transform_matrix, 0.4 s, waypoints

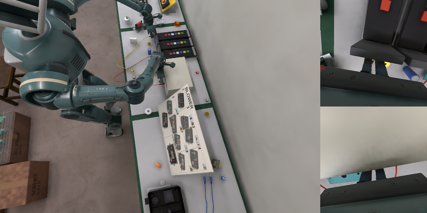R 525 5 47, 13 1 -99, 1 -100 -1, 11. L 522 368 47, 14 1 -99, 0 -100 -1, 10. Base. Camera 394 -538 948, 9 34 -94, 98 -18 3
right matrix: 0.992 0.014 0.128 0.525 0.012 -1.000 0.014 0.005 0.128 -0.013 -0.992 0.047; gripper: 0.011
left matrix: 0.990 -0.003 0.143 0.522 -0.005 -1.000 0.012 0.368 0.143 -0.013 -0.990 0.047; gripper: 0.010
base: 0.000 0.000 0.000

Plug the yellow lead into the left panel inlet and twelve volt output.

right matrix: 0.992 0.015 0.128 0.524 0.013 -1.000 0.015 0.005 0.128 -0.013 -0.992 0.047; gripper: 0.028
left matrix: 0.988 0.000 0.155 0.521 -0.003 -1.000 0.016 0.368 0.155 -0.016 -0.988 0.047; gripper: 0.028
base: -0.001 0.000 0.000
